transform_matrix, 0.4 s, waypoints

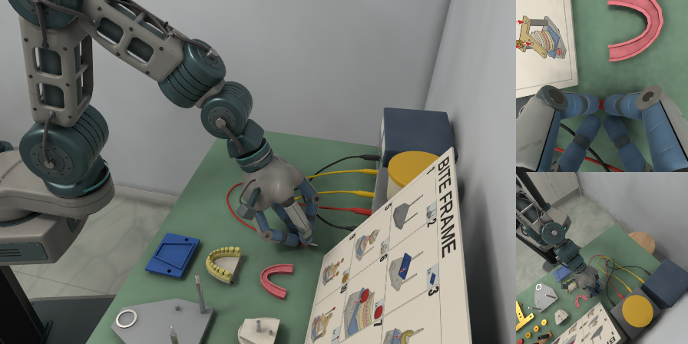R 614 -131 30, 44 -16 -88, -35 87 -34, 15, tips 0 -18 157, 16 0 156, 0 16 156, -16 0 155. Base. Camera 533 -683 607, 1 78 -62, 100 -3 -2
matrix: -0.827 -0.351 0.440 0.614 -0.458 0.874 -0.163 -0.131 -0.327 -0.336 -0.883 0.030; gripper: 0.015; thumb: 0.000 -0.018 0.157; index: 0.016 0.000 0.156; middle: 0.000 0.016 0.156; ring: -0.016 0.000 0.155
base: 0.000 0.000 0.000

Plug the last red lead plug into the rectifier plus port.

matrix: -0.826 -0.350 0.441 0.615 -0.458 0.874 -0.163 -0.131 -0.329 -0.337 -0.882 0.026; gripper: 0.020; thumb: 0.000 -0.020 0.158; index: 0.020 0.000 0.157; middle: 0.000 0.020 0.157; ring: -0.020 0.000 0.157
